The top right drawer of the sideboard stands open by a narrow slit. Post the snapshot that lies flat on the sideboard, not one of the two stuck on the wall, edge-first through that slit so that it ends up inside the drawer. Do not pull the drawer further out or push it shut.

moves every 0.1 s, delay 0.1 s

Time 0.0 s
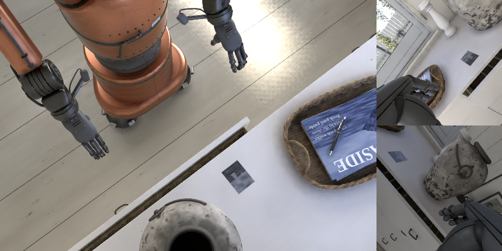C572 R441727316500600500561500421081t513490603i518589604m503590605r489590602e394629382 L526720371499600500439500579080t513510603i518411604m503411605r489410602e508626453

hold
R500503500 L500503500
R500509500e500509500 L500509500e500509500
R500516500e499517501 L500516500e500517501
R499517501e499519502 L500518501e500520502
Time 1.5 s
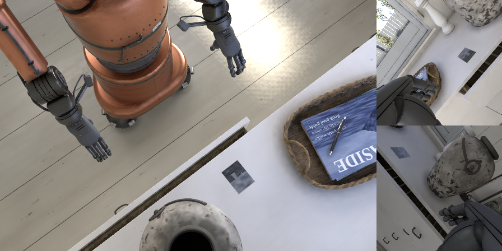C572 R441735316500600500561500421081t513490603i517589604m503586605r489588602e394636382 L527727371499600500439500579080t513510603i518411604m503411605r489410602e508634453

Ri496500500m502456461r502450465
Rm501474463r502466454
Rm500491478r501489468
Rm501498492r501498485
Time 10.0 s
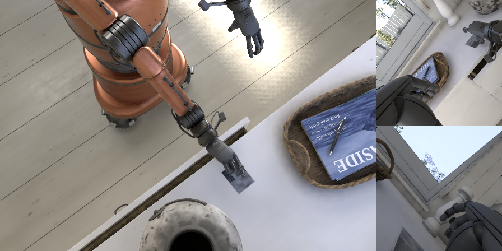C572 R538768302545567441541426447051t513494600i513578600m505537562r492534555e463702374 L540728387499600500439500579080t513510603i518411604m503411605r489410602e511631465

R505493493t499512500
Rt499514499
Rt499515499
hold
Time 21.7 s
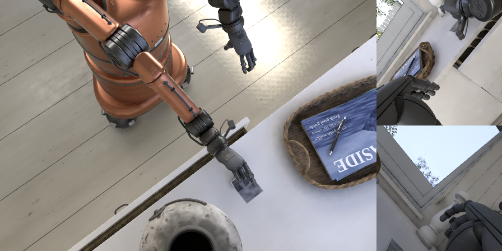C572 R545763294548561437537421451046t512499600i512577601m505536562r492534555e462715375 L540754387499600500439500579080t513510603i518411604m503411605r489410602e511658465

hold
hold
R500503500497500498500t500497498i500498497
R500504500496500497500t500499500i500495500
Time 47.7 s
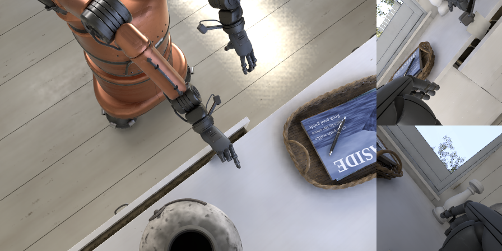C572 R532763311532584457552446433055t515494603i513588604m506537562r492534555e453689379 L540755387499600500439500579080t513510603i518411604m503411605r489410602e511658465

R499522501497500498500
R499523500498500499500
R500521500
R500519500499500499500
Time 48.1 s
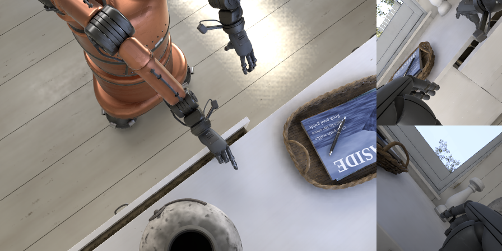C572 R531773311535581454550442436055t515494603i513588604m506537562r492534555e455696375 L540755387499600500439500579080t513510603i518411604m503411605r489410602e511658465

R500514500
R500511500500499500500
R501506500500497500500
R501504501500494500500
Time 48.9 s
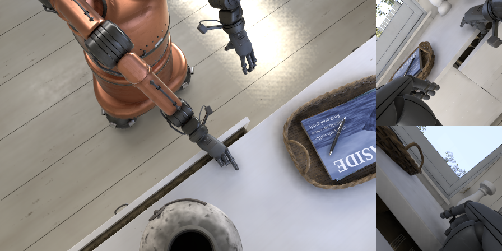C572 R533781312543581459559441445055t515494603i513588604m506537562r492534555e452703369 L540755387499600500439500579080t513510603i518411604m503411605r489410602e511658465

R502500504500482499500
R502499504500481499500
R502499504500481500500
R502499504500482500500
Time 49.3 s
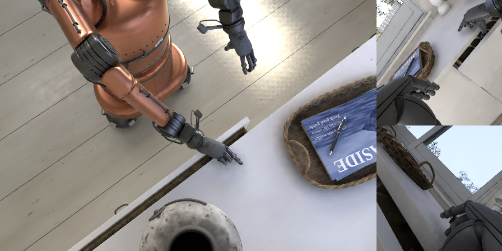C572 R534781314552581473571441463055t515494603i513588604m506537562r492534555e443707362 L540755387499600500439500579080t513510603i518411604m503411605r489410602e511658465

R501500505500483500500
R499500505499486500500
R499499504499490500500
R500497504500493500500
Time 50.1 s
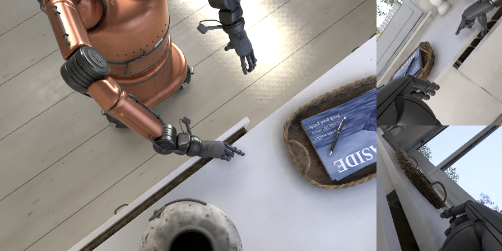C572 R534779317558581489579441486055t515494603i513588604m506537562r492534555e436712357 L540755387499600500439500579080t513510603i518411604m503411605r489410602e511658465

R498477502500504500500t500499500
R497478501500507500500t499497501
R498487501t499496500
Rt499498500
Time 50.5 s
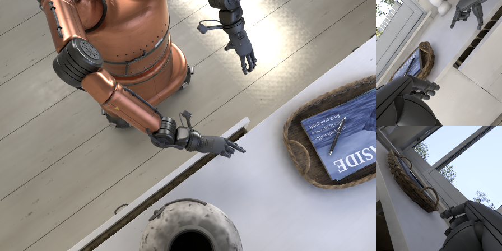C572 R533769318557581486578441481057t514493603i513588604m506537562r492534555e433704359 L540755387499600500439500579080t513510603i518411604m503411605r489410602e511658465

hold
R500500500500501500500
hold
hold
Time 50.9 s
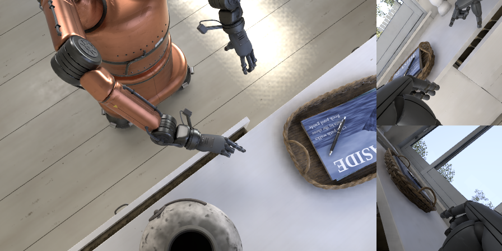C572 R533769318557581485578441480059t513491603i513588604m506537562r492534555e433703359 L540755387499600500439500579080t513510603i518411604m503411605r489410602e511658465

R498493502500502502500
R496485506501505503500
R493477511501507504500
R490472515502510505500
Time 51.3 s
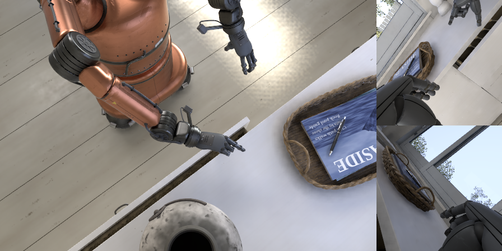C572 R532766319555582484579443477059t513491603i513588604m506537562r492534555e433698360 L540755387499600500439500579080t513510603i518411604m503411605r489410602e511658465

R486469519502512505500
R482468521502512504500
R480469520502512504500
R481472518502511503500
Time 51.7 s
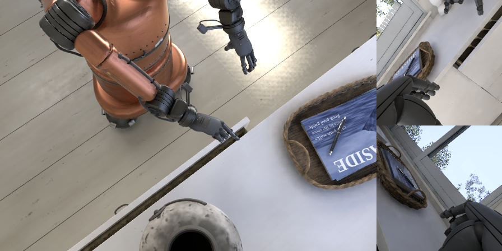C572 R526753326546586478577449463059t513491603i513588604m506537562r492534555e433678373 L540755387499600500439500579080t513510603i518411604m503411605r489410602e511658465

R486477515501509502500
R490484511501507502500
R495492506
R498497502
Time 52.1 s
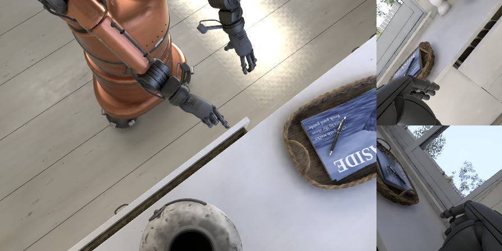C572 R519743333540588473573452451059t513491603i513588604m506537562r492534555e432665386 L540755387499600500439500579080t513510603i518411604m503411605r489410602e511658465

hold
hold
hold
hold
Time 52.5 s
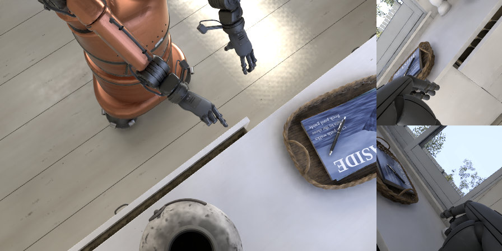C572 R519742333539588473573453451059t513491603i513588604m506537562r492534555e431664387 L540755387499600500439500579080t513510603i518411604m503411605r489410602e511658465

hold
hold
hold
hold
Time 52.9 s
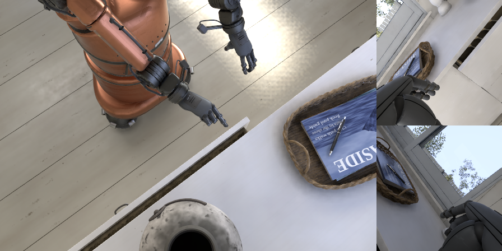C572 R519742333539588473573453451059t513491603i513588604m506537562r492534555e431664387 L540755387499600500439500579080t513510603i518411604m503411605r489410602e511658465

hold
hold
hold
hold
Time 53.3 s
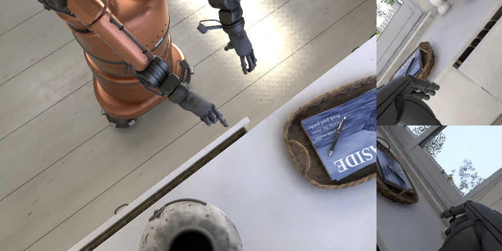C572 R519742333539588473573453451059t513491603i513588604m506537562r492534555e431664387 L540755387499600500439500579080t513510603i518411604m503411605r489410602e511658465

done
